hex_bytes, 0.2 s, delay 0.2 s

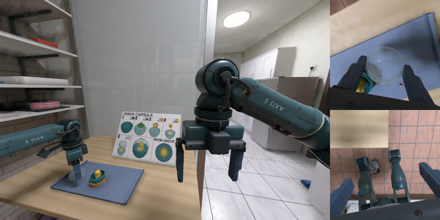R 95 190 217, 0 100 0, 100 0 2, 110. L -384 359 423, 0 100 0, -67 0 75, 60. Base. Camera 1248, 0 19 98, 100 0 0

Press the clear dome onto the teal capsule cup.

800800800800800800000697723840800800800780800800800
